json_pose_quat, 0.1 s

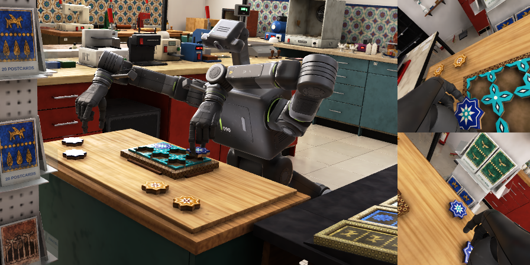R 598 -204 76, -1 1 -100, 95 30 0, 43, tips 15 7 125, 15 86 125, 6 44 74, -10 40 66, -22 39 60. L 465 138 74, 0 1 -100, -93 -37 -1, 32, tips 15 -15 125, 15 -80 125, 6 -44 63, -10 -42 57, -22 -41 51. Base. Camera 1459 1095 489, -69 -67 -26, -71 70 7
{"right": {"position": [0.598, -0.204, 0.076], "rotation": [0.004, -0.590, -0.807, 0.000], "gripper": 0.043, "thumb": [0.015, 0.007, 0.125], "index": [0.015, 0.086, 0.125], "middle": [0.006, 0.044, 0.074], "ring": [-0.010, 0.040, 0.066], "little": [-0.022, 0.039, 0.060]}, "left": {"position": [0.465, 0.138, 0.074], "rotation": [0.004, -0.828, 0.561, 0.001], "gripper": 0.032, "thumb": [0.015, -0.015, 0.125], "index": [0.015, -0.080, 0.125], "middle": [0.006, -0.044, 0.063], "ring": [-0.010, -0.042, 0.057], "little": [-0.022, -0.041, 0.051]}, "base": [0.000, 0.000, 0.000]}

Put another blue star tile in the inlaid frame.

{"right": {"position": [0.628, -0.244, 0.063], "rotation": [0.001, -0.663, -0.748, -0.001], "thumb": [0.014, 0.006, 0.125], "ring": [-0.010, 0.041, 0.065], "little": [-0.021, 0.039, 0.059]}, "left": {"position": [0.462, 0.121, 0.071], "rotation": [0.001, -0.830, 0.558, -0.001], "gripper": 0.017, "thumb": [0.015, -0.032, 0.122], "index": [0.016, -0.063, 0.123], "ring": [-0.010, -0.042, 0.056], "little": [-0.022, -0.042, 0.051]}}
